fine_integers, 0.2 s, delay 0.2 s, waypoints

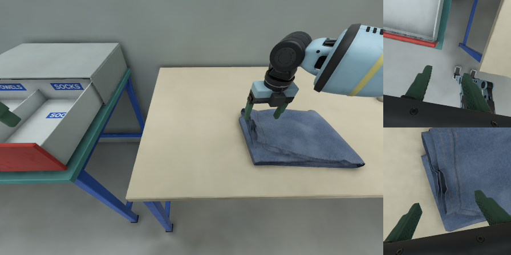R 572 -237 110, 4 -4 -100, 1 -100 4, 90. L 400 365 264, 9 0 -100, 0 -100 0, 50. Base. Head 0 48. Camera 204 0 459, 67 0 -74, 0 -100 0
57230,-23669,11047,30998,214,552,8982,39958,36486,26381,-31364,-49,-1407,5048,0,0,0,-5,8379

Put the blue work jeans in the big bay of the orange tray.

57146,-23542,6286,29693,164,24,9084,39942,36478,26394,-31371,70,-1409,5048,-1,25,0,11,8377
